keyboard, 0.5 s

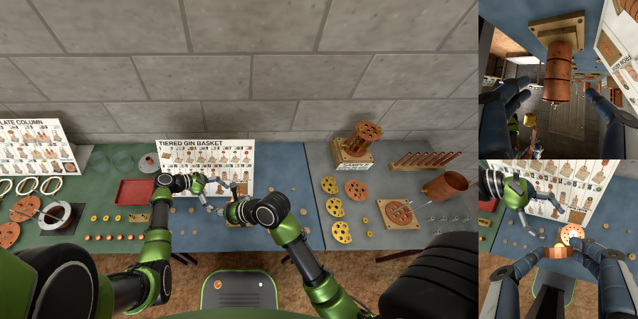R -22 720 263, -17 86 48, 94 0 35, 36, tips 0 -27 145, 12 25 146, -12 27 147. L -75 850 345, 81 51 -29, 33 1 94, 85, tips 0 52 146, 12 -50 147, -12 -50 147. Base. Head 0 58. Camera 1000, 0 85 53, 100 0 0

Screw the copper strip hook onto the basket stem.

R> x15 L> d56 r1 s20 l1
